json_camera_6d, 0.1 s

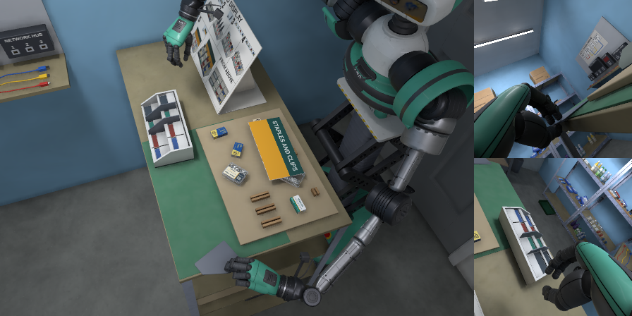R -181 -324 1286, -4 58 82, -62 63 -47, 17, tips 15 31 124, 23 63 125, 7 63 125, -10 40 66, -21 38 59. L -15 305 1077, -84 8 53, 46 62 63, 3, tips 15 -38 124, 24 -55 125, 6 -56 125, -9 -40 59, -21 -40 54. Base. Camera 1926, 3 -57 -82
{"right": {"position": [-0.181, -0.324, 1.286], "rotation": [0.785, 0.521, -0.336, -0.619, 0.628, -0.472], "gripper": 0.017, "thumb": [0.015, 0.031, 0.124], "index": [0.023, 0.063, 0.125], "middle": [0.007, 0.063, 0.125], "ring": [-0.010, 0.040, 0.066], "little": [-0.021, 0.038, 0.059]}, "left": {"position": [-0.015, 0.305, 1.077], "rotation": [0.280, -0.778, 0.563, 0.463, 0.623, 0.631], "gripper": 0.003, "thumb": [0.015, -0.038, 0.124], "index": [0.024, -0.055, 0.125], "middle": [0.006, -0.056, 0.125], "ring": [-0.009, -0.040, 0.059], "little": [-0.021, -0.040, 0.054]}, "base": [0.000, 0.000, 0.000]}

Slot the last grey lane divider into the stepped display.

{"right": {"position": [-0.182, -0.324, 1.286], "rotation": [0.785, 0.521, -0.336, -0.619, 0.628, -0.472], "gripper": 0.018, "thumb": [0.015, 0.031, 0.124], "index": [0.023, 0.063, 0.125], "middle": [0.006, 0.063, 0.125], "ring": [-0.010, 0.040, 0.066], "little": [-0.021, 0.039, 0.059]}, "left": {"position": [-0.015, 0.302, 1.073], "rotation": [0.280, -0.778, 0.562, 0.468, 0.622, 0.628], "gripper": 0.000, "thumb": [0.016, -0.048, 0.120], "index": [0.023, -0.051, 0.123], "middle": [0.006, -0.049, 0.122], "ring": [-0.009, -0.041, 0.057], "little": [-0.021, -0.041, 0.052]}, "base": [0.000, 0.000, 0.000]}
